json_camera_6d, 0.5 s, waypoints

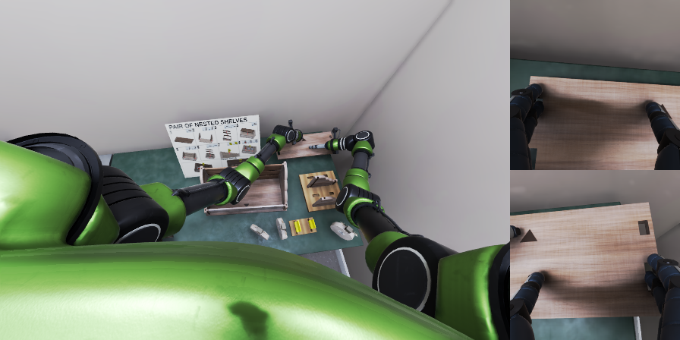R 389 -138 969, -11 -10 99, 99 -13 10, 125, tips 0 -72 145, 12 71 147, -12 68 148. L 195 -176 986, -1 -3 100, 99 -11 0, 126, tips 0 72 146, 12 -71 146, -12 -70 147. Base. Camera 861, 0 -42 -91
{"right": {"position": [0.389, -0.138, 0.969], "rotation": [-0.120, -0.986, -0.112, 0.987, -0.131, 0.098], "gripper": 0.125, "thumb": [0.000, -0.072, 0.145], "index": [0.012, 0.071, 0.147], "middle": [-0.012, 0.068, 0.148]}, "left": {"position": [0.195, -0.176, 0.986], "rotation": [-0.110, -0.993, -0.033, 0.994, -0.110, 0.005], "gripper": 0.126, "thumb": [0.000, 0.072, 0.146], "index": [0.012, -0.071, 0.146], "middle": [-0.012, -0.070, 0.147]}, "base": [0.000, 0.000, 0.000]}

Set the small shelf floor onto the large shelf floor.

{"right": {"position": [0.390, -0.148, 0.948], "rotation": [-0.111, -0.988, -0.109, 0.986, -0.123, 0.113], "gripper": 0.126, "thumb": [0.000, -0.072, 0.145], "index": [0.012, 0.071, 0.147], "middle": [-0.012, 0.078, 0.144]}, "left": {"position": [0.194, -0.185, 0.967], "rotation": [-0.115, -0.993, -0.028, 0.993, -0.115, -0.010], "gripper": 0.126, "thumb": [0.000, 0.072, 0.145], "index": [0.012, -0.071, 0.146], "middle": [-0.012, -0.072, 0.146]}, "base": [0.000, 0.000, 0.000]}
